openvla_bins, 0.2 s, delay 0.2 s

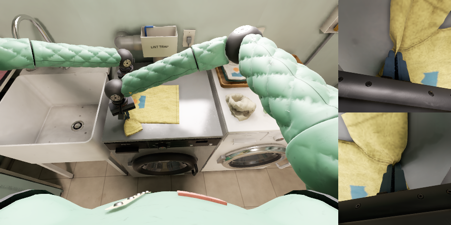R -220 22 833, 0 55 84, -90 35 -23, 3. L -219 -145 944, 0 55 83, 91 35 -23, 3. Base. Head 0 56. Camera 722, 0 -55 -83

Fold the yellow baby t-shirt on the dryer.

128 122 118 128 130 131 3 128 121 118 129 126 124 1 128 128 128 128 128
